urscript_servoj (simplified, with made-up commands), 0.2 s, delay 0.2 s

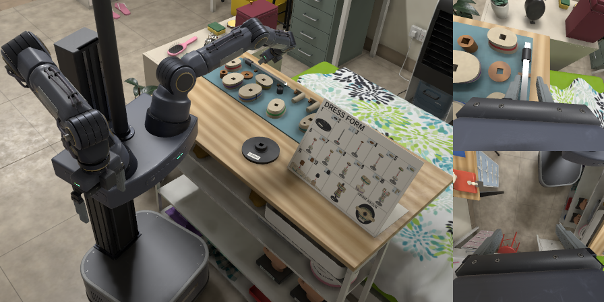R joints 19 -6 2 93 -19 87 -18, 323 -398 433, 0 0 -100, 0 100 0, 110. L joints 68 62 -31 43 -22 54 -72, 50 846 87, -60 27 -76, 24 96 15, 32. Torso joints 583. Base. Camera 980 -887 1320, -40 62 -68, 83 56 3
right: servoj([0.3379, -0.1091, 0.0293, 1.6301, -0.3292, 1.5147, -0.3070])
right: rq_move(0)
left: servoj([1.1785, 1.0736, -0.5423, 0.7535, -0.3759, 0.9377, -1.2560])
left: rq_move(182)
set_torso([0.583])
set_base([0.000, 0.000, 0.0000])

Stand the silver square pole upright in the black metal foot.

left: servoj([1.2220, 1.1918, -0.5288, 0.6595, -0.3660, 0.9225, -1.2332])
set_base([0.000, 0.000, -0.0003])
